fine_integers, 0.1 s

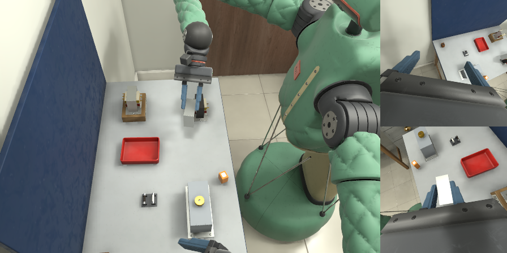R 520 137 132, 9 71 -70, 99 -13 0, 31. L 544 657 308, 66 -31 -69, -42 -91 0, 110. Camera 510 755 852, 1 -60 -80, -100 -2 0
52001,13712,13210,-18789,-16582,-7882,3127,54386,65686,30845,26744,-5971,11484,11000

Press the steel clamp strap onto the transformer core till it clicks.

50507,9460,13593,-17642,-17486,-7392,1930,54389,65685,30968,26744,-5959,11489,11000
